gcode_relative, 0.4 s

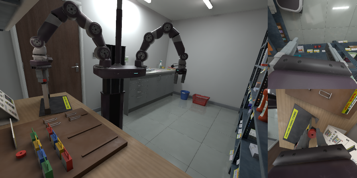R 46 -568 244, 0 0 -100, 69 -73 0, 28. L 322 432 227, 0 0 -100, 0 100 0, 94. Base. Camera 980 -508 438, -79 54 -28, 55 83 7

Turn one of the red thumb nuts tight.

T1 G91 G1 X-0.5 Y-0.1 Z0.4 A0.0 B0.0 C-47.5 S0.0
